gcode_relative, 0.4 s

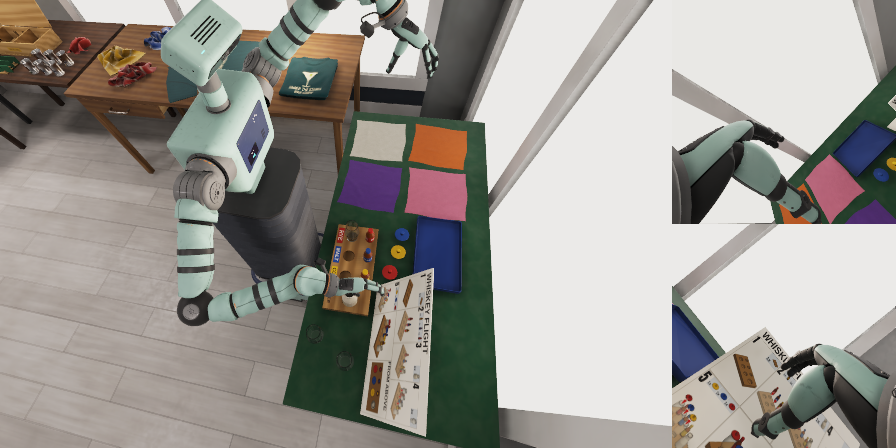R 499 -342 244, 54 2 -84, 83 14 54, 70, tips 13 -2 105, 18 80 106, 4 80 106. L 508 91 660, 0 0 -100, -100 0 0, 81, tips 13 10 103, 18 -89 104, 3 -90 105. Base. Camera 515 -601 1129, -16 46 -87, 97 22 -6

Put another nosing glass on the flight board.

T1 G91 G1 X-83.1 Y-81.2 Z-33.8 A4.2 B19.8 C-24.5 S70.0
